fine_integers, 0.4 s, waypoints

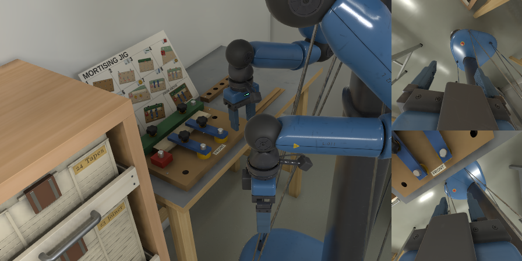R 200 -112 944, 0 0 -100, -77 -64 0, 48. L 139 216 925, 0 0 -100, 0 -100 0, 94. Base. Camera 139 819 1596, 18 -79 -58, -98 -14 -11
19996,-11162,94415,28429,-13292,-23,4844,13912,21614,92469,-31414,0,5,9400,0,0,0

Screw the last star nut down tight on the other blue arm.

done
